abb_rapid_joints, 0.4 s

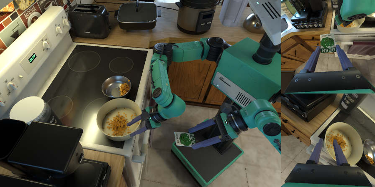R joints 92 30 -81 87 -135 95 60, 591 -137 1014, 61 -37 -70, -27 -93 26, 36. L joints 58 53 -33 132 -116 82 25, 442 60 1091, 69 -39 -61, -56 -82 -11, 54. Torso joints 735. Camera 740 196 1705, -33 -53 -78, -83 56 -4
T_ROB_R: MoveAbsJ [91.7,30.4,-81.2,86.9,-135.2,95.1,60.5], vmax, fine, tool0;
T_ROB_R: g_MoveTo 35.5;
T_ROB_L: MoveAbsJ [58.1,53.5,-32.6,131.8,-115.8,82.1,25.3], vmax, fine, tool0;
T_ROB_L: g_MoveTo 54.2;
Set_torso [734.8];

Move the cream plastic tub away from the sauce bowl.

T_ROB_R: MoveAbsJ [91.1,27.8,-82.2,85.4,-136.7,95.6,61.9], vmax, fine, tool0;
T_ROB_L: MoveAbsJ [57.9,53.6,-32.5,131.8,-115.7,81.8,25.2], vmax, fine, tool0;
T_ROB_L: g_MoveTo 49.2;
